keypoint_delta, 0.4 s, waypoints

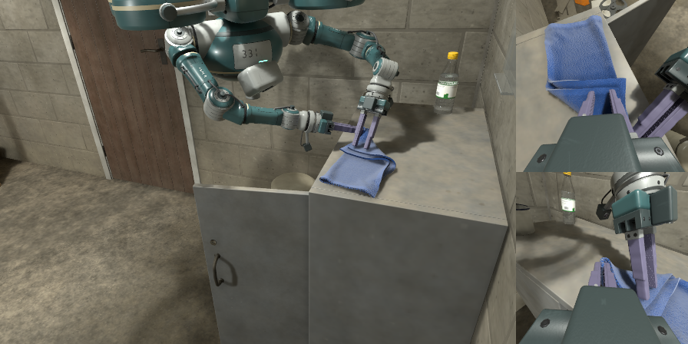R 288 491 1108, 96 26 6, 8 -8 -99, 4. L 278 498 1023, -35 85 -40, -75 0 66, 27. Camera 1435, -3 49 87, 100 7 0

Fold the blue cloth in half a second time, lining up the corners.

R500500500500500496500500504 L500503500500499500500499500
